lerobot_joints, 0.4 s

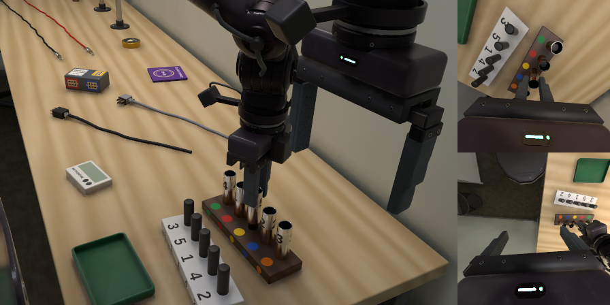R joints 152 -9 -132 94 -29 58 -158, 439 69 284, 0 0 -100, 0 100 0, 110. L joints -57 144 34 94 -53 23 74, 523 280 88, 0 0 -100, 93 36 0, 21. Torso joints 647. Camera 129 -149 510, 53 67 -52, 80 -60 4
{"right_j1.pos": 152.2, "right_j2.pos": -8.6, "right_j3.pos": -132.2, "right_j4.pos": 93.8, "right_j5.pos": -28.9, "right_j6.pos": 57.6, "right_j7.pos": -158.4, "right_grip.pos": 100, "left_j1.pos": -57.4, "left_j2.pos": 144.1, "left_j3.pos": 34.2, "left_j4.pos": 94.4, "left_j5.pos": -53.0, "left_j6.pos": 23.1, "left_j7.pos": 74.5, "left_grip.pos": 19, "t1.pos": 646.9}

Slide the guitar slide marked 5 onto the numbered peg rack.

{"right_j1.pos": 152.2, "right_j2.pos": -8.6, "right_j3.pos": -132.2, "right_j4.pos": 93.9, "right_j5.pos": -28.9, "right_j6.pos": 57.6, "right_j7.pos": -158.4, "right_grip.pos": 100, "left_j1.pos": -51.6, "left_j2.pos": 143.8, "left_j3.pos": 34.5, "left_j4.pos": 95.6, "left_j5.pos": -57.0, "left_j6.pos": 27.2, "left_j7.pos": 73.6, "left_grip.pos": 0, "t1.pos": 646.9}
